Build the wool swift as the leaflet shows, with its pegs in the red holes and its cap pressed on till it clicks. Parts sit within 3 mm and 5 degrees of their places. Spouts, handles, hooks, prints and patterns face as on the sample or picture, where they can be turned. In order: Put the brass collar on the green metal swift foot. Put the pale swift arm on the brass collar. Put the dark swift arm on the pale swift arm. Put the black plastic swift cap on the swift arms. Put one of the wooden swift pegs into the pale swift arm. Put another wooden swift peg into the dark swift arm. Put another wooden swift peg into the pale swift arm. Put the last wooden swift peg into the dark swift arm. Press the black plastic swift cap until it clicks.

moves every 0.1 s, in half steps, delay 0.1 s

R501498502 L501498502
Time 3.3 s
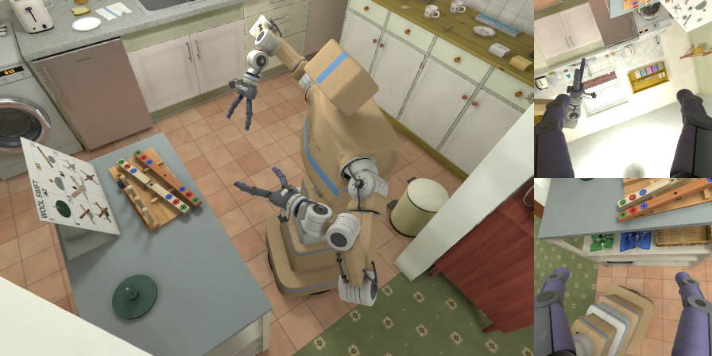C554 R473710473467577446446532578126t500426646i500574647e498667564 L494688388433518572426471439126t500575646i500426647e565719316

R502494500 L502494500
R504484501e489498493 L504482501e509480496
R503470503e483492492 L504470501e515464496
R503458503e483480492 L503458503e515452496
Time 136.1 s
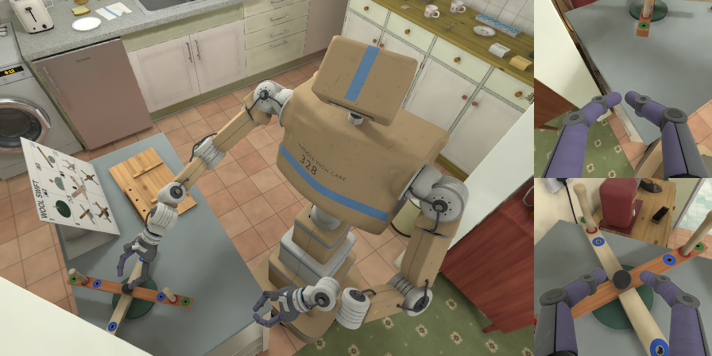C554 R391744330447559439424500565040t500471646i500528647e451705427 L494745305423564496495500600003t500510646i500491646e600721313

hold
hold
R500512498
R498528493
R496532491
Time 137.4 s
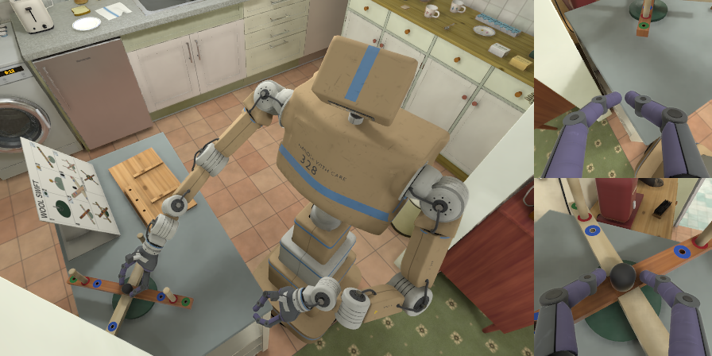C554 R389755327447559439425500566040t500471646i500528647e454705420 L494745305423564496495500600003t500510646i500491646e600721313

Rt500512497i500482495
Rt500504500i500495500
Rt500503501i500502501
Rt500508498i500488496
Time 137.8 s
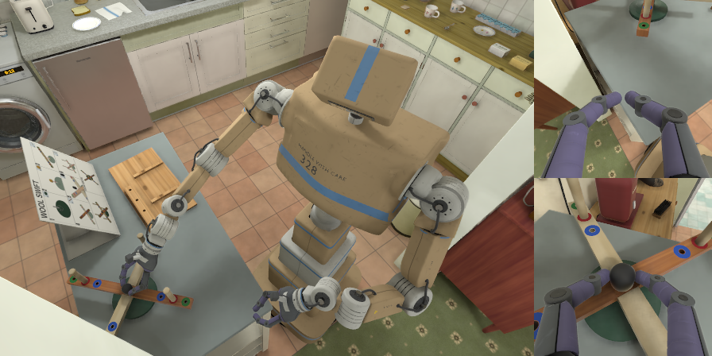C554 R389756327447559439425500566026t500478645i500521646e454705420 L494745305423564496495500600003t500510646i500491646e600721313

Rt500519492i500471487
Rt500527486i500459477
Ri500461478
R503494503t500527487i500460478
R503492503
Ri500460477
hold
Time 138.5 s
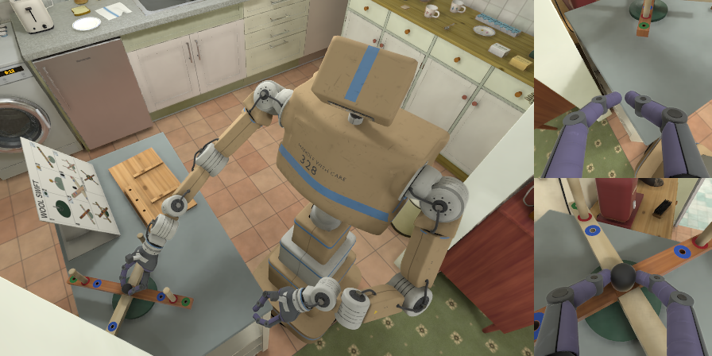C554 R389755327447559439425500566023t500480645i500520645e454705420 L494745305423564496495500600003t500510646i500491646e600721313

hold
Lt500512500i500487500
R503494503t500521491i500468485 Lt500521500i500479500
R503496503t500507498i500488497
Rt500499500i500501500 Li500488500
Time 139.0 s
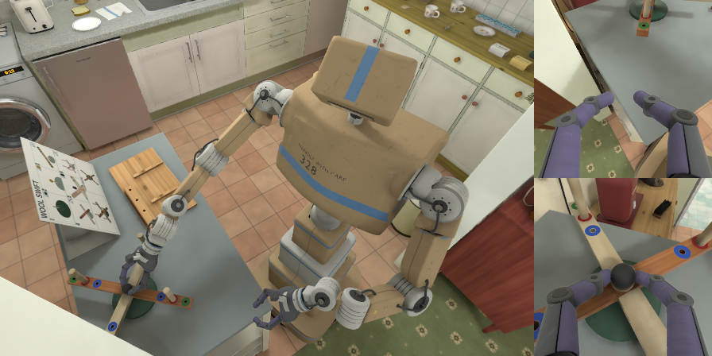C554 R389755327447559439425500566023t500480645i500520646e454705420 L494745305423564496495500600031t500525646i500478646e600721313

Rt500497500i500503500
Rt500496500i500505500
Rt500495500i500506500
Rt500495500
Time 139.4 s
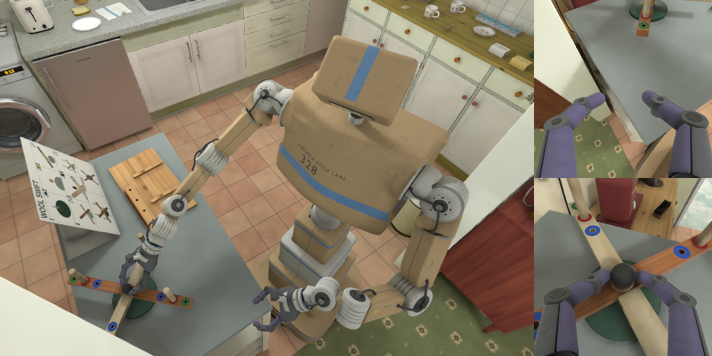C554 R389755327447559439425500566032t500475645i500524646e454705420 L494745305423564496495500600045t500531646i500470646e600721313

hold
R503494503t500496500i500504500
R508480508e491496512
R513460515e485496529
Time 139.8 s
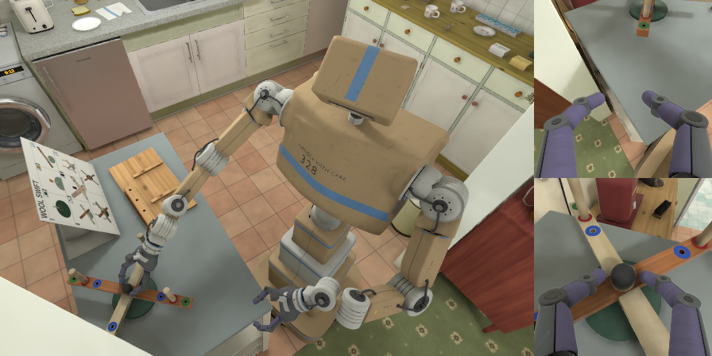C554 R389755327447559439425500566042t500470646i500529646e454705420 L494745305423564496495500600045t500531646i500470646e600721313

R515434522
R511414523
R499406514
R489410503
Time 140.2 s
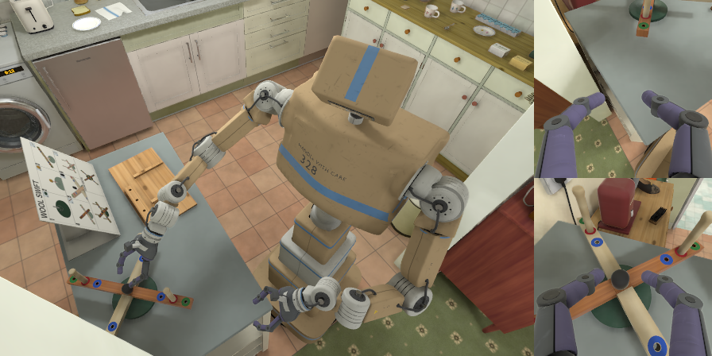C554 R391741331447559439425500566045t500469646i500530646e451705428 L494745305423564496495500600045t500531646i500470646e600721313

R484424496
R489450493
R495472497
hold
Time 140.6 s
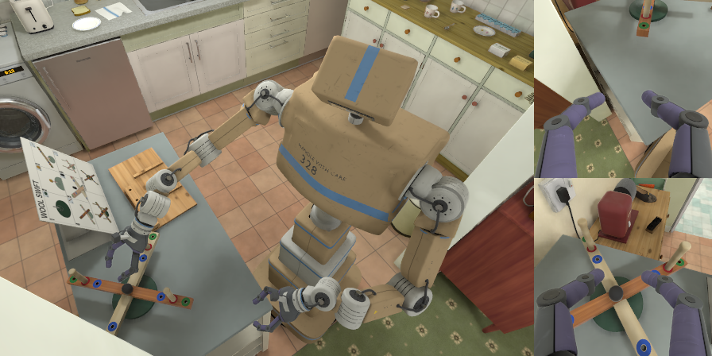C554 R388727330447559439425500566045t500469646i500530646e448700426 L494745305423564496495500600045t500531646i500470646e600721313

hold
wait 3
L504498501
hold
hold
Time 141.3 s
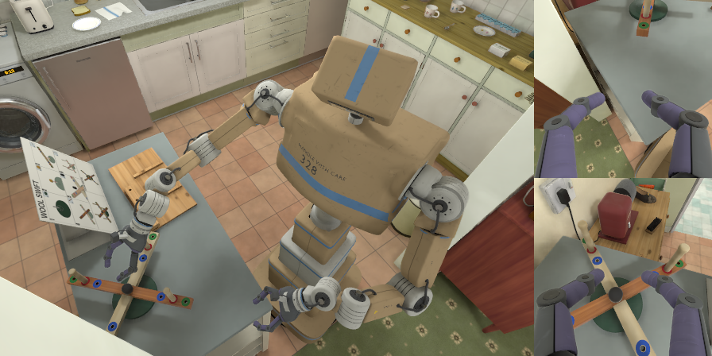C554 R388727330447559439425500566045t500469646i500530646e448700426 L494745305423564496495500600045t500531646i500470646e600721313

hold
hold
hold
hold
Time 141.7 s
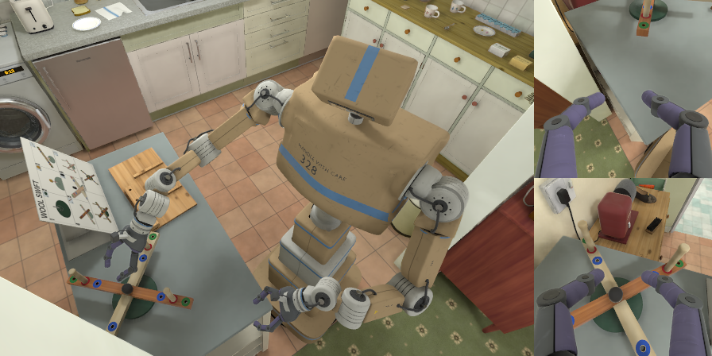C554 R388727330447559439425500566045t500469646i500530646e448700426 L494745305423564496495500600045t500531646i500470646e600721313

hold
hold
hold
hold
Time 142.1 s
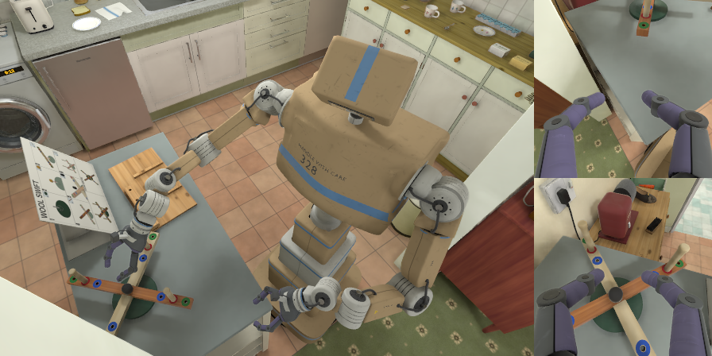C554 R388727330447559439425500566045t500469646i500530646e448700426 L494745305423564496495500600045t500531646i500470646e600721313

done
